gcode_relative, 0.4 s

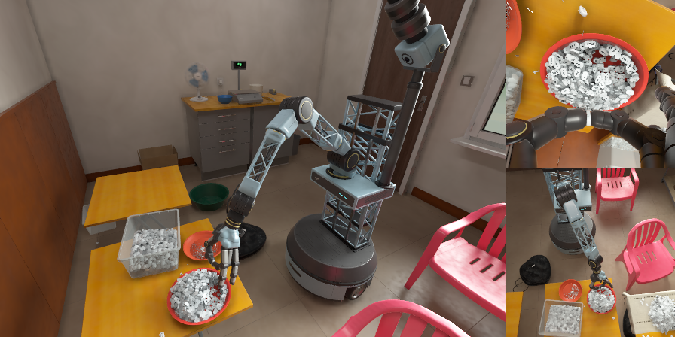R 916 217 145, 49 8 -87, -27 96 -6, 0, tips 0 -16 157, 30 95 177, 0 8 159, -30 95 177. Camera 1100 892 923, -41 -79 -45, -89 45 3

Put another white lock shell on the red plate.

G91 G1 X8.6 Y29.3 Z-61.4 A9.5 B2.7 C-7.1 S0.2
